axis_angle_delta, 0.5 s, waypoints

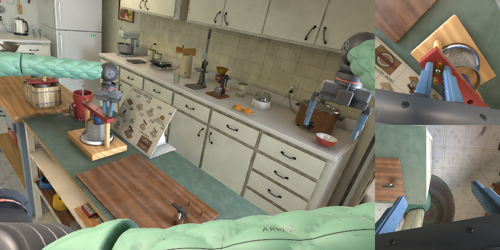R 741 -573 514, 0 0 -100, 0 -100 0, 110. L 838 343 230, 0 0 -100, -36 93 0, 17. Base. Camera -30 -499 749, 83 39 -41, 48 -87 15

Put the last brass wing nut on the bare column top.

right position: -0.1 0.0 0.0
left position: 0.0 0.0 0.0; gripper: 4.6
base: 0.0 0.0 0.0
